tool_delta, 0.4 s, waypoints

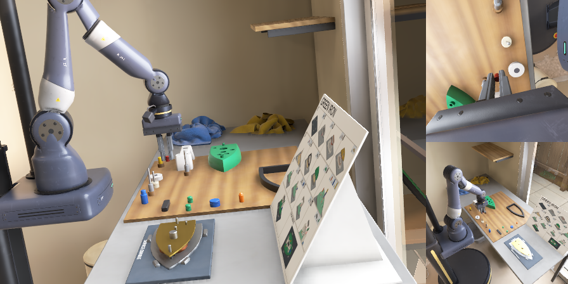R -184 384 1583, 0 100 1, -100 0 3, 12. Base. Camera 1269, -3 22 97, 99 12 0

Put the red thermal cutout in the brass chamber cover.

R642472499500501500489
